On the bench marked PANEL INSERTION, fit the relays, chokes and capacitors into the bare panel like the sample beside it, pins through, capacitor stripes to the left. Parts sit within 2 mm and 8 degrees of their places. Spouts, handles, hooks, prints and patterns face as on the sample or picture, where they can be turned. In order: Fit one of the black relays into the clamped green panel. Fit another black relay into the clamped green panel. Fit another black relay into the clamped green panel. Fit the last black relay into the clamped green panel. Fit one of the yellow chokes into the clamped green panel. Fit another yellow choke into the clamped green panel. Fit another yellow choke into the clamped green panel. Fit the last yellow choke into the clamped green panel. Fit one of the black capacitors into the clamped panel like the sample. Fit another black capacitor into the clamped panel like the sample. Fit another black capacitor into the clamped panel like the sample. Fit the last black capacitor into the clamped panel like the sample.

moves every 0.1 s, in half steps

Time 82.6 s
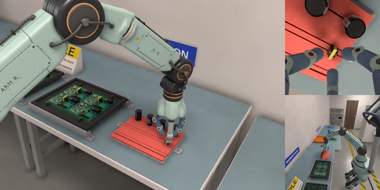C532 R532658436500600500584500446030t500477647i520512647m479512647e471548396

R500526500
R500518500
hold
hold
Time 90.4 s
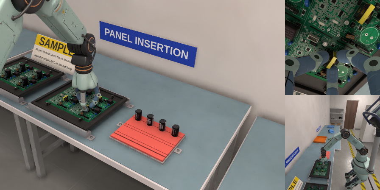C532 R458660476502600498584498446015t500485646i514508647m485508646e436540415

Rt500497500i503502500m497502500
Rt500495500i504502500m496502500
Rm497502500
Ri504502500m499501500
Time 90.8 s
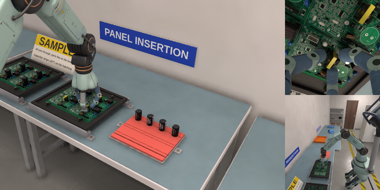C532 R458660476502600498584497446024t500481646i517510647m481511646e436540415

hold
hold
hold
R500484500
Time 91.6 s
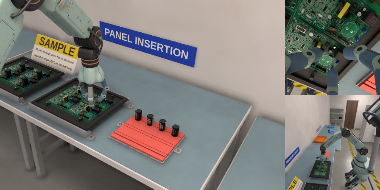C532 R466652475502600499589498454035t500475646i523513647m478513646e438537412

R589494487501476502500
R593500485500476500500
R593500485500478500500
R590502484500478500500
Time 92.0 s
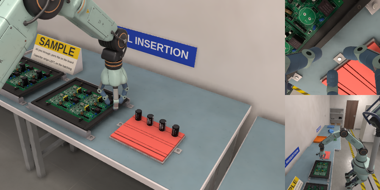C532 R487652472500600499596499470036t500474646i523513647m478513646e447541411

R590500484500478500500
R582502487500478500500
R573502490502478499500
R555504493502476499500
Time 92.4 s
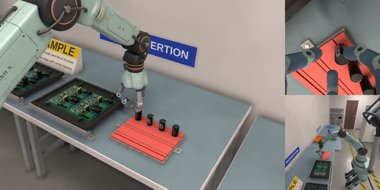C532 R504652469500600500599500487036t500474646i523513647m478513646e456546410

R534506494500478500500
R516504496500488500500
hold
hold
hold
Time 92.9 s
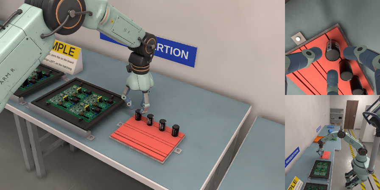C532 R507653468500600500600500495036t500474646i523513647m478513646e458549410

R501512502
R501526502500498500500
R500526500
R500518500
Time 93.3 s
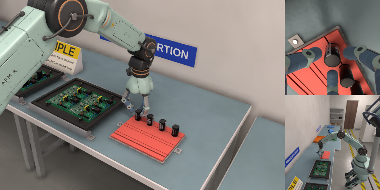C532 R507657469500600500600500496036t500474646i523513647m478513646e459551411

hold
R500502500
Rt500504500i495497500m504498500
hold
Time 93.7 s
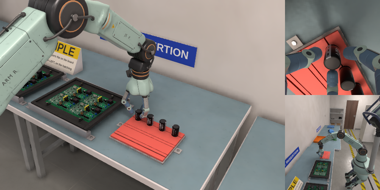C532 R507658469500600500600500496034t500475646i522513647m478513646e459551411

Rt500504500i495497500m504498500
Rt500504500i495497499m504498500
Rt500504500i495497499m504498500
Rt500504500i495497500m504498500
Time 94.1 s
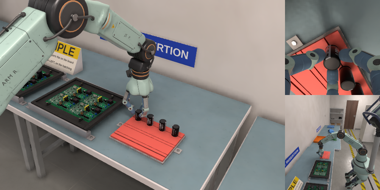C532 R507658469500600500600500496023t500480647i516509647m483510647e459551411

Rt500501500i499500500m501500500
Rt500505498i493496497m506496497
Rt500510495i487492492m512492493
Rt500513493i483490489m516490490
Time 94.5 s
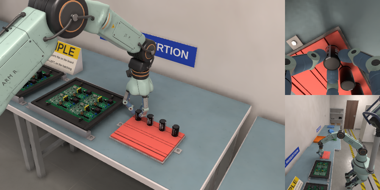C532 R507658469500600500600500496020t500481646i515509647m484509646e459551411

Rt500512494i484490490m516491491
Rt500508497i490494495m511494495
hold
hold
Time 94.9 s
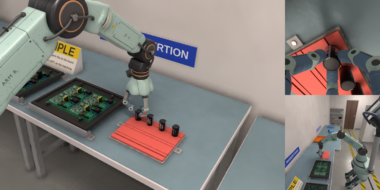C532 R507658469500600500600500496020t500481646i515509646m484509646e459551411

R500486500
R496472501
R484458508
R466450517
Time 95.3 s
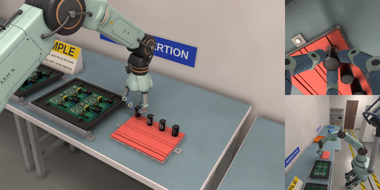C532 R506653469500600500600500496020t500481646i515509646m484509646e457548410

R441462530
R423484541
R415494546498500501500
R413498547
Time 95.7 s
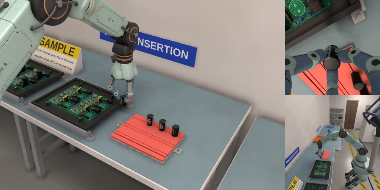C532 R490647477500600499600500496020t500481646i515509646m484509646e449544413

R410500546
R410500546
R412500545501500502500
R413502547
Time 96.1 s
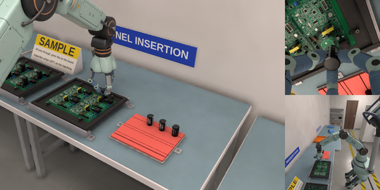C532 R471647487500600499600500496020t500481646i515509646m484509646e441544417

R413502547499500503500
R416502544
R426510538
R445520529
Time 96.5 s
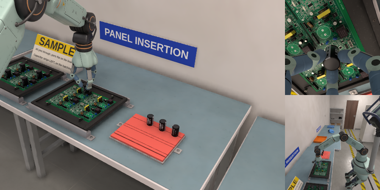C532 R453649496499600498600501496020t500481646i515509646m484509646e433547423

R466524519
R486520509
R496512501t500509496i490493495m511495495
hold
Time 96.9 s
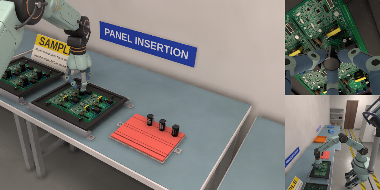C532 R448653499499600498600501496020t500481646i515508646m484509646e431550425

hold
hold
R500502500501502502500
R500506500
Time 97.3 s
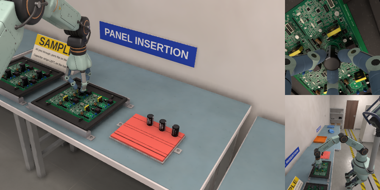C532 R448653499498600499600502496020t500482646i515508646m485509646e432550425

R500508500
R500508500502500499500
R501504502
hold
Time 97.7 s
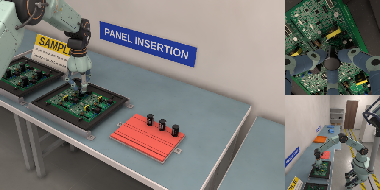C532 R448654499498600500600502495020t500482646i515508646m485509646e432550425

hold
R497500499
hold
R499500496
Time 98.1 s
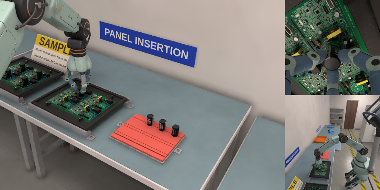C532 R448654499498600500600502495020t500482646i515508647m485510646e432550425

R503500497i489493494m510493495
hold
R501502502
hold
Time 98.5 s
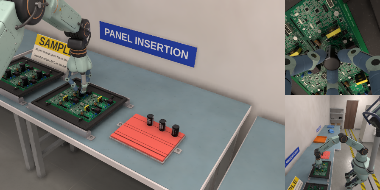C532 R448655499498600500600502495020t500482646i515508646m484509646e432550425

hold
hold
R500504500
Rt500506497i492495496m508495496
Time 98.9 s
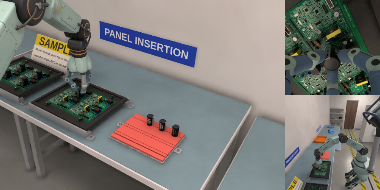C532 R448655499498600500600502495020t500481646i515508646m484509646e432550425

R500504500t500502499i497498499m503498499
Rt500499500i501501500m499501500
Rt500497500i503502500m497502500
Rt500496500i504502500m496502500
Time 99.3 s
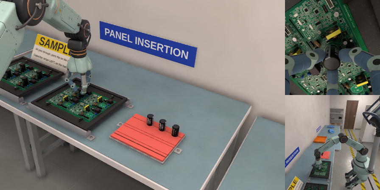C532 R448655499498600500600502495025t500479646i517509647m482510646e432550425

hold
Rt500499500i503502500m498501500
Rm499501500
Rt500499500
Rt500499500
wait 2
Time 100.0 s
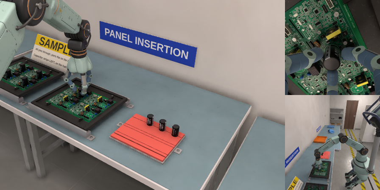C532 R448655499498600500600502495031t500476646i521512647m480512646e432550425

R502484499
R508470497t500498500i502501500m498501500
R530472483
R557480469
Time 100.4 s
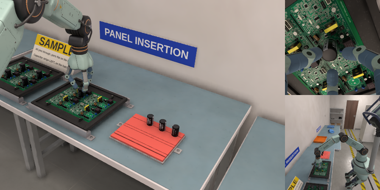C532 R451651497498600500600502495034t500474646i522512647m479512646e433548423

R578490458
R591496452
R596500448
R598500447499500498500
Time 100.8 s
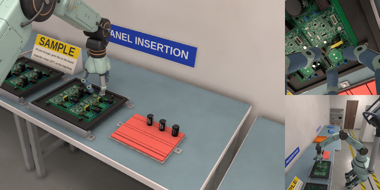C532 R470650487498600500600502495035t500474646i522513647m478513646e441545418

R596500448
R598500447
R596500448
R598500447499500498500
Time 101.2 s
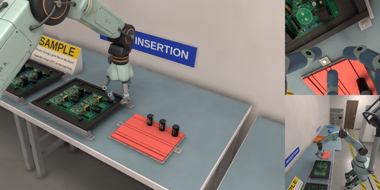C532 R491650476498600500600502495035t500474646i522513647m478513646e451545412

R596500448
R594502448
R582506455499500498500
R566510465
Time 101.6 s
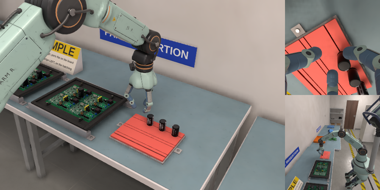C532 R511650465499600500600501495035t500474646i522513647m478513646e460548408

R543514478
R525516487501500497500
R509510495
hold
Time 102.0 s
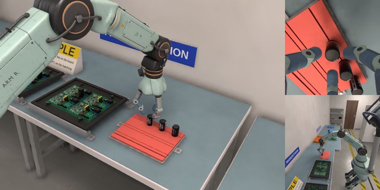C532 R518653462500600500600500495035t500474646i522513647m478513646e463550407

hold
R500500500
R500502500
R500514500
R500526500
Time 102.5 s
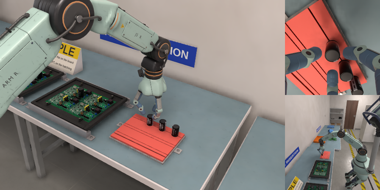C532 R518654461500600500600500495035t500474646i522513647m478513646e464551407

R500526500500502500500
R500518500
R500508500
hold
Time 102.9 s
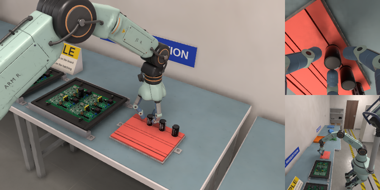C532 R518658461500600500600500494035t500474646i522513647m478513646e464552408

Rt500505500i495498500m504498500
hold
Rt500505500i495498500m504498500
Rt500505500i495497500m504498500
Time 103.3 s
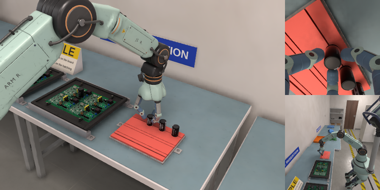C532 R518658461500600500600500494027t500479646i518511647m481511646e464552408

Rt500505500i496497500m504497500
Rt500505500i495497500m504497500
Rt500501499i498499499m501499499
Rt500506497i492495496m507496496
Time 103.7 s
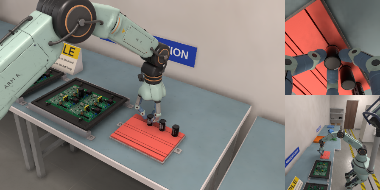C532 R518658461500600500600500494022t500481647i516510648m483510647e464552408

R500502500t500511495i486491492m513493493
Rt500514494i483489490m516491491
Rt500513494
hold
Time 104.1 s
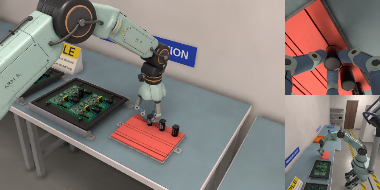C532 R518658461500600500600500494019t500482646i515509647m485509646e464552408

hold
R500486500
R498472501500496500500
R494464502500484500500
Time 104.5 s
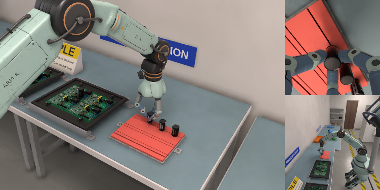C532 R518654462500600500600500497019t500482646i515509647m485509646e464551407

R489466504498468501500
R481470505498462501500
R471476508500460500500
R466486511500460500500
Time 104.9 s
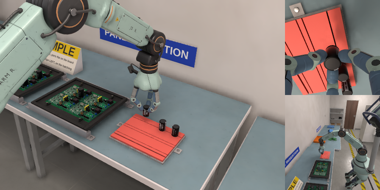C532 R513648463500600500597500525019t500482646i515509647m485509646e460547407

R463490509500460500500
R463496509498462501500
R461496510498462501500
R461500510498462501500
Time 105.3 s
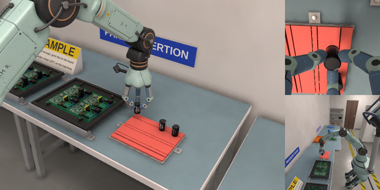C532 R504647465500600499585500552019t500482646i515509647m485509646e456543407

R462500512501460502500
R463500509501462502500
R463498509500462500500
R463500509500462500500
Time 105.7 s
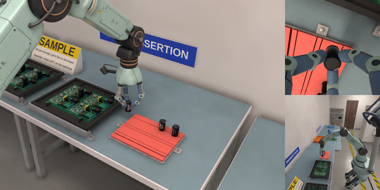C532 R496647467500600500566500575019t500482646i515509647m485509646e452541407

R462500512500460500500
R462500512500460500500
R461500510500462500500
R461500510499462503500
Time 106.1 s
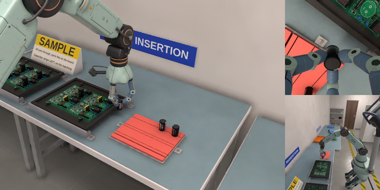C532 R488648470500600500541500591019t500482646i515509647m485509646e448539408

R463500509499460503500
R463500509500462500500
R461500510500462500500
R462498512500462500500
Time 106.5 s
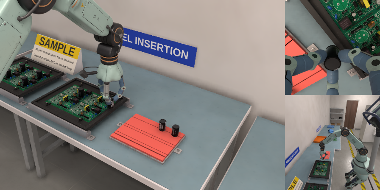C532 R479647472500600499513501599019t500482646i515509647m485509646e444537409

R464500511500462500500
R463500509500460500500
R463500509500460500500
R461500510501460502500
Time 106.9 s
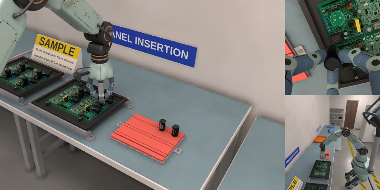C532 R471648474500600499482501598019t500482646i515509647m485509646e441536410

R461500510501462502500
R462500512500462500500
R462500512500462500500
R463500509498462501500
